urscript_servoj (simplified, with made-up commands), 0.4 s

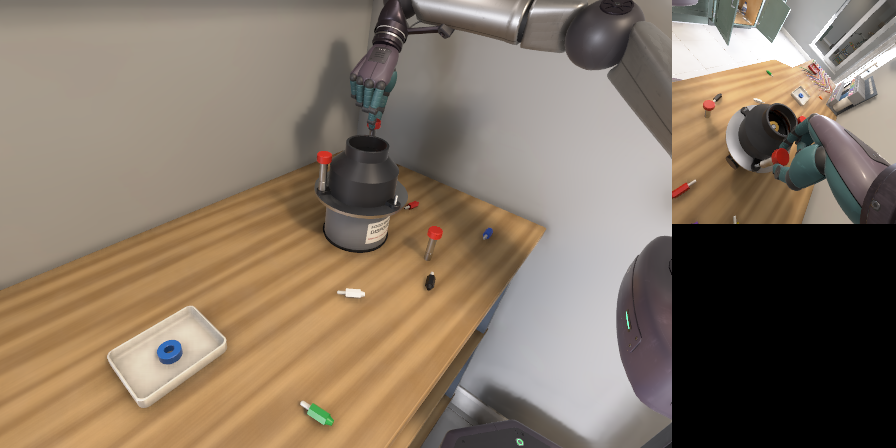R joints 39 70 68 40 -25 98 -98, 636 -112 226, 0 -2 -100, -15 99 -1, 11, tips 13 29 124, 16 65 125, 7 45 63, -10 43 56, -22 42 51. Torso joints 709. Base. Camera 311 544 483, 42 -70 -58, -82 -56 8
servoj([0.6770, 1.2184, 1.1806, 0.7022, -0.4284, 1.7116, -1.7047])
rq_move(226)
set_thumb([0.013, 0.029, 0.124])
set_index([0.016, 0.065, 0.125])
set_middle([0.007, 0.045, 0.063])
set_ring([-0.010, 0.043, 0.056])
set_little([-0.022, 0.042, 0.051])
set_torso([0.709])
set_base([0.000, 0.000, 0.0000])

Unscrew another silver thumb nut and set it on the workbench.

servoj([0.7806, 1.1969, 1.1946, 0.7758, -0.4221, 1.5514, -1.5174])
rq_move(255)
set_thumb([0.016, 0.045, 0.120])
set_index([0.018, 0.049, 0.120])
set_ring([-0.011, 0.043, 0.056])
set_little([-0.021, 0.041, 0.051])
set_base([0.000, 0.000, -0.0002])
